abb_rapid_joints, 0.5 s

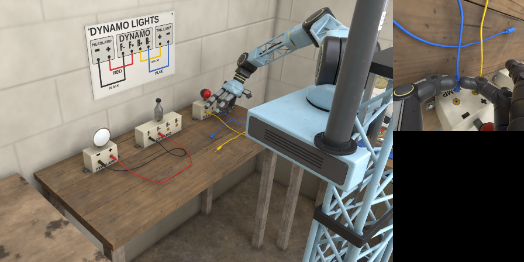R joints 54 89 48 62 -26 60 -123, 768 -266 886, 2 57 -82, -18 81 55, 3, tips 0 -15 157, 30 94 176, 0 11 159, -30 98 175. Torso joints 753. Base. Camera -369 865 1692, 66 -56 -50, -64 -77 3
MoveAbsJ [54.1,89.3,48.0,62.5,-25.7,59.6,-123.0], vmax, fine, tool0;
g_MoveTo 2.8;
Set_thumb [0.0,-15.4,156.6];
Set_index [30.3,94.5,176.1];
Set_middle [0.0,10.7,159.1];
Set_ring [-30.3,98.5,175.2];
Set_torso [753.2];
Set_base [0.0,0.0,0.0];

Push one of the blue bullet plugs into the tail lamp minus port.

MoveAbsJ [51.4,90.5,48.5,57.6,-25.1,61.6,-123.1], vmax, fine, tool0;
g_MoveTo 0.0;
Set_thumb [0.0,0.7,146.2];
Set_index [30.3,94.5,175.8];
Set_middle [0.0,-16.4,139.8];
Set_ring [-30.3,98.2,175.3];
Set_base [0.2,0.0,0.0];
